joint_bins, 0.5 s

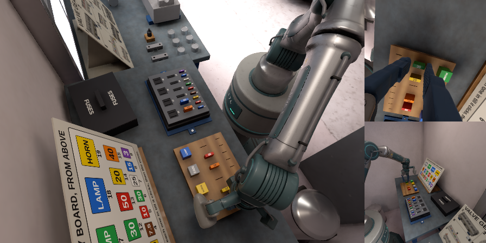R joints -49 30 92 0 58 131, 413 437 912, 1 0 -100, 99 14 1, 34. Torso joints 64. Camera 602 475 1524, -19 -45 -88, -96 26 7

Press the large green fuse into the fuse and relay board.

128 130 131 128 123 128 96 128
